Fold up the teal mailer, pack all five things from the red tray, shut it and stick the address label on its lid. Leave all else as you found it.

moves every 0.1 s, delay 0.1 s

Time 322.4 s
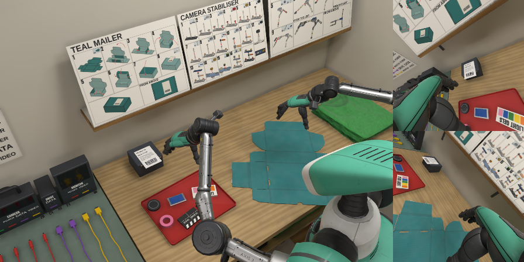C542 R591727524500600501418499558096t515488623i521606624m504606625r487607622l472604602e690686479 L485729479500600500582500443096t515512623i521394624m504394625r487393622l472396602e507721390

hold
B499498497
B495493489
B490487478
B485481468
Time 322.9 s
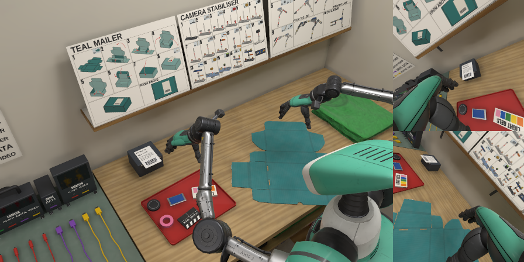C542 R595727525500600501420500559096t515488623i521606624m504606625r487607622l472604602e692686479 L488729483501600500581499441096t515512623i521394624m504394625r487393622l472396602e509721392

B480476459
B476471451
B473468444
B471466440
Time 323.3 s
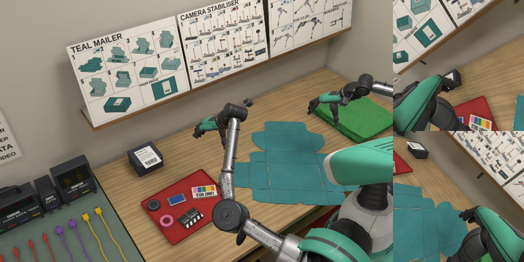C542 R627727530500600501428500569096t515488623i521606624m504606625r487607622l472604602e715686472 L516729502501600500573499431096t515512623i521394624m504394625r487393622l472396602e522721408

B470465438
B470464438
B471465440
B473467444
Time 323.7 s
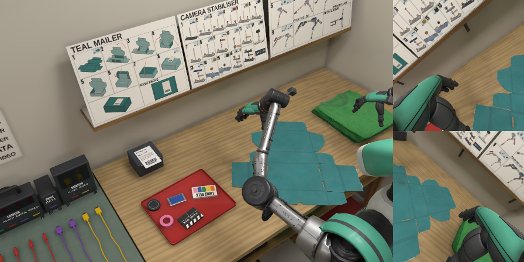C542 R672727529500600501442499581096t515488623i521606624m504606625r487607622l472604602e747686456 L558729522500600500559499419096t515512623i521394624m504394625r487393622l472396602e546721428

B476471449
R498499499 L498500499 B480475457
B484481467
B489486477
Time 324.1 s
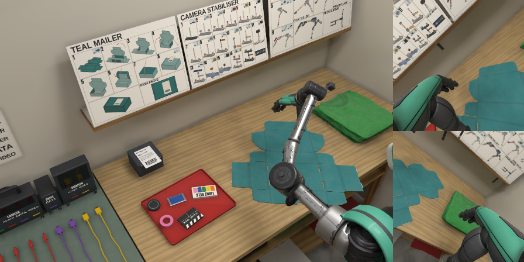C542 R707727523500600501454499589096t515488623i521606624m504606625r487607622l472604602e771686439 L593729532500600500547500412096t515512623i521394624m504394625r487393622l472396602e568721442

B495493487
hold
hold
hold
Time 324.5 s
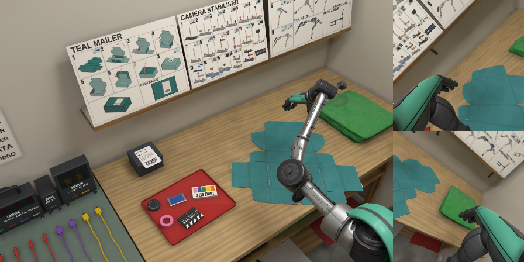C542 R714727521500600501457499590096t515488623i521606624m504606625r487607622l472604602e778686433 L600729534500600500544500410096t515512623i521394624m504394625r487393622l472396602e575721445

hold
hold
hold
hold
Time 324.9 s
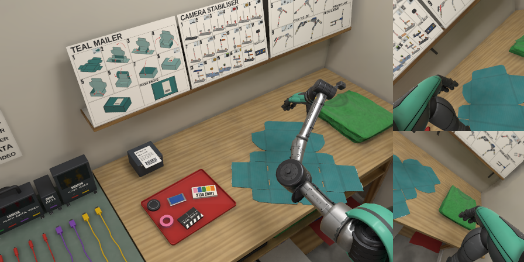C542 R714727521500600501457499590096t515488623i521606624m504606625r487607622l472604602e778686433 L600729534500600500544500410096t515512623i521394624m504394625r487393622l472396602e575721445

hold
hold
R499502500499500500500
R498506500498501500500e502507508
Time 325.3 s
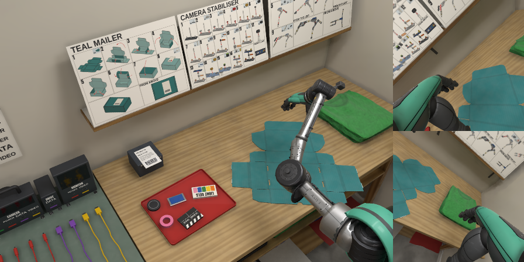C542 R713727521500600501457500590096t515488623i521606624m504606625r487607622l472604602e778686433 L599729534500600500544499410096t515512623i521394624m504394625r487393622l472396602e575721445

R496511501496501500500e505513514
R494515502495502501500e504516519
R491518503494503501500e504519524
R488521503493503500500e503524529
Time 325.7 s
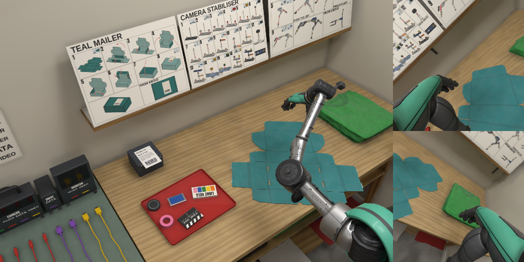C542 R711732521499600494459505591096t515488623i521606624m504606625r487607622l472604602e779690439 L600729534500600500544500410096t515512623i521394624m504394625r487393622l472396602e575721445

R486524503492503499500e500527534
R482526503492504499500e498532536
R478526503493505498500e493533539
R475526503494506497500e489534540
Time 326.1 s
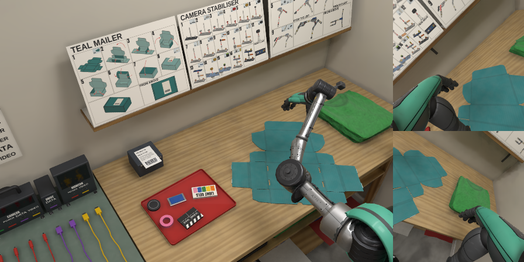C542 R705743522499598483465516592096t515488623i521606624m504606625r487607622l472604602e779702453 L600729534500600500544500410096t515512623i521394624m504394625r487393622l472396602e575721445

R472525502494506497500
R468523501495506497500
R465521500497507497500e473535539
R463518499499507497500
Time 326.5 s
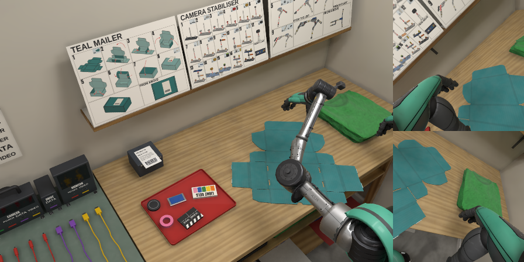C542 R692754523501597474474526593096t515488623i521606624m504606625r487607622l472604602e772718470 L600729534500600500544500410096t515512623i521394624m504394625r487393622l472396602e575721445

R462514497500507497500
R463512495501507497500
R464508494502507498500e464525524
R466505493503507499500e465523520
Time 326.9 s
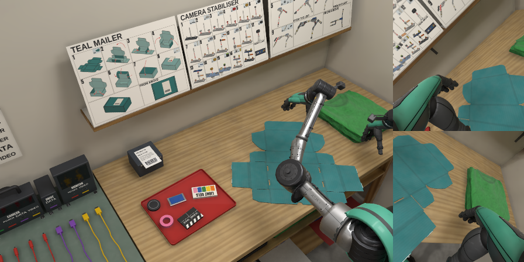C542 R676760522502596474486526595096t515488623i521606624m504606625r487607622l472604602e758730484 L600729534500600500544500410096t515512623i521394624m504394625r487393622l472396602e575721445

R469503492503507499500e467518516
R474501492503506499500e470514513
R478500493502504500500e475511509
R483500494502503500500e481509506
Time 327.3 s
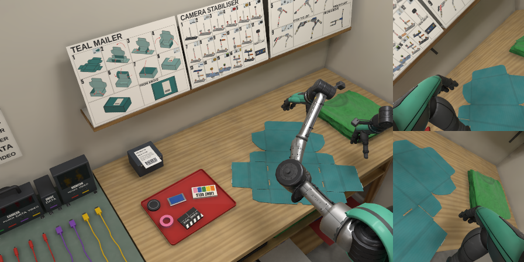C542 R663761519501597478496523597096t515488623i521606624m504606625r487607622l472604602e744738492 L599729534500600500544500410096t515512623i521394624m504394625r487393622l472396602e575721445

R489499496502503500500e487505504
R494499498
R498500499
hold
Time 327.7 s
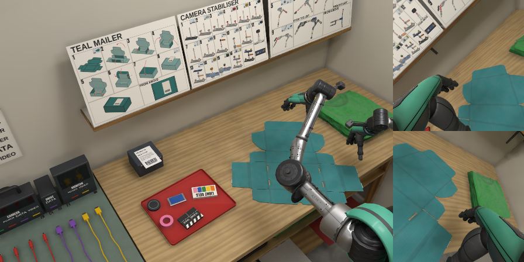C542 R659761518500598479499521598096t515488623i521606624m504606625r487607622l472604602e738741494 L599729534500600500544499410096t515512623i521394624m504394625r487393622l472396602e575721445

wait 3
R501499499
hold
hold
R500503500 L484512497498505500500e487505492
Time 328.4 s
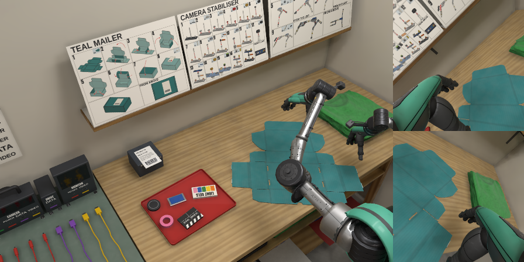C542 R659761517500598479499521598096t515488623i521606624m504606625r487607622l472604602e738741494 L600729534500600500544500410096t515512623i521394624m504394625r487393622l472396602e575721445

R500507500e505497499 L468525495497509500500e476512484
R499509500e506495499 L460531494496510499500
R499507500e506495499 L461530493496511499500
R501507500 L462529493496511499500
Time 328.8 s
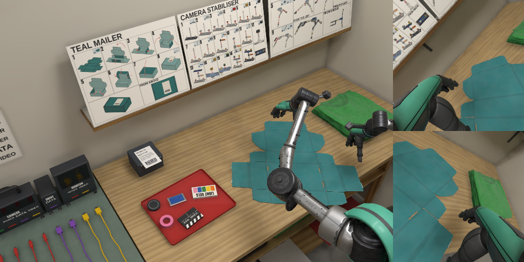C542 R659764518501598479499521598096t515488623i521606624m504606625r487607622l472604602e739740494 L587739532500600495532495405096t515512623i521394624m504394625r487393622l472396602e568725440

R501508499 L462529494497511499500
R500508499 L462529494497511499500
R500508500 L461530494496511499500
R500508500 L462530494496511499500
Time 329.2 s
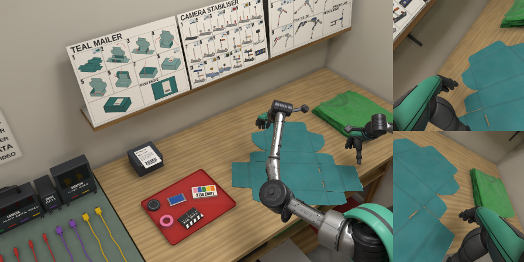C542 R659767518500598480499520598096t515488623i521606624m504606625r487607622l472604602e740740493 L570752529500599489515489402096t515512623i521394624m504394625r487393622l472396602e561731433

R500508500 L462530494496510500500
R500508500 L462530494496510500500
R501508500 L462529494497511500500
R500508499 L462529493497511500500
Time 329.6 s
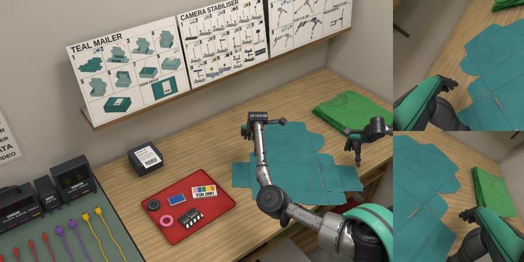C542 R659771518501598479499521598096t515488623i521606624m504606625r487607622l472604602e741741492 L554765526499599483499483401096t515512623i521394624m504394625r487393622l472396602e559734430

R500507499 L465528494497510500500
R500504500 L479517496498506500500
hold
L500499500
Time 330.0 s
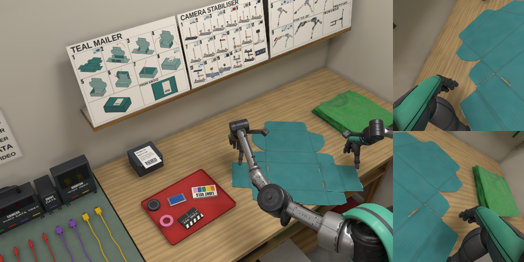C542 R659773518501598479499521598096t515488623i521606624m504606625r487607622l472604602e742742492 L542775524498598479488479403096t515512623i521394624m504394625r487393622l472396602e560733431

hold
L500500500500500500500
hold
R500501499 L500500499
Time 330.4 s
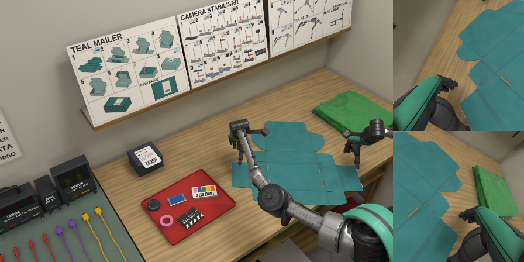C542 R659773518501598479499521598096t515488623i521606624m504606625r487607622l472604602e742742491 L542775524497598479488479403096t515512623i521394624m504394625r487393622l472396602e560733431

R500508496499500501500 L501506497
R500516493 L502515494
R499520492 L502519492
R499519492 L502518492
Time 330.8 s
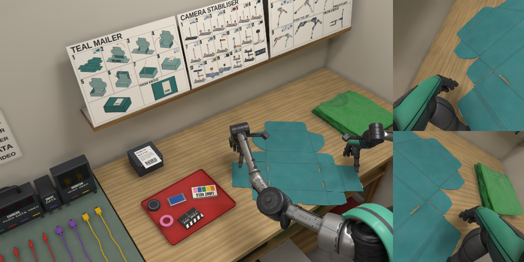C542 R659778516500598479499521598096t515488623i521606624m504606625r487607622l472604602e742744491 L543779522497598479488479403096t515512623i521394624m504394625r487393622l472396602e559736429

R500516494 L501515494
R500513497 L501513497
R500511498 L500511498
R500510498 L500511498
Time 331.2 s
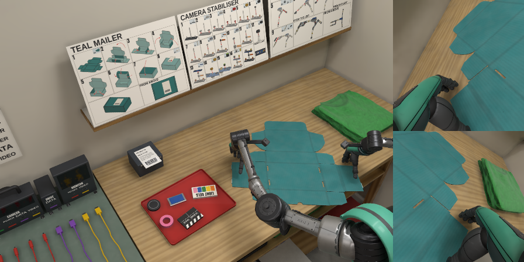C542 R659785514500598479499521598096t515488623i521606624m504606625r487607622l472604602e743746489 L543785520497598480488479403096t515512623i521394624m504394625r487393622l472396602e558740426

R500506499 L499506499
hold
hold
hold
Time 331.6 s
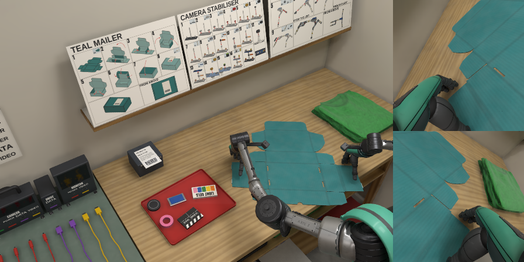C542 R659786514500598480499520598096t515488623i521606624m504606625r487607622l472604602e744747488 L543787520497598480488480403096t515512623i521394624m504393625r487393622l472396602e558741426

R500503496 L499501496
R500502492 L499501492
R500501490 L499500490e492501490
R500500490498499500500m501496502 L500499489e491500489
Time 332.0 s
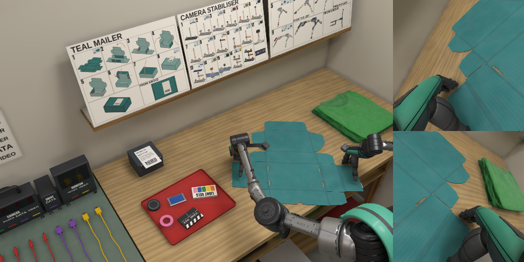C542 R659786512500598480499520598096t515488623i521606624m504610624r487607622l472604602e744747488 L543787518497598480488480403096t515512623i521394624m504392625r487393622l472396602e557742424

R502500495498497500500 L501499484499497500500m500502501
R504500501499494500500m500496502 L503500479499494500500m500502501
R505500504499493500500m500496501 L505500476499493500500
R505501505499493500500e509491499 L506500476499493499500
